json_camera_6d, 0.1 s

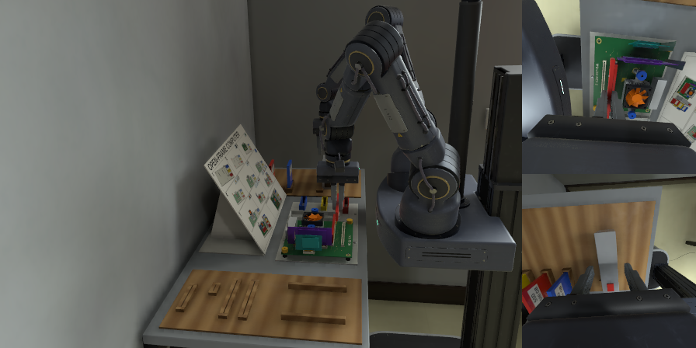R 250 -83 1802, 5 94 35, 99 0 -16, 56. L 213 85 1356, 5 94 35, -98 -2 19, 6. Base. Camera 679, -5 -94 -35
{"right": {"position": [0.250, -0.083, 1.802], "rotation": [0.151, -0.350, 0.924, 0.987, 0.003, -0.160], "gripper": 0.056}, "left": {"position": [0.213, 0.085, 1.356], "rotation": [-0.182, 0.352, -0.918, -0.982, -0.019, 0.188], "gripper": 0.006}, "base": [0.000, 0.000, 0.000]}

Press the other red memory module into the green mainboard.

{"right": {"position": [0.250, -0.083, 1.802], "rotation": [0.151, -0.351, 0.924, 0.987, 0.003, -0.160], "gripper": 0.056}, "left": {"position": [0.229, 0.099, 1.376], "rotation": [-0.182, 0.354, -0.917, -0.982, -0.016, 0.188], "gripper": 0.000}, "base": [0.000, 0.000, 0.000]}
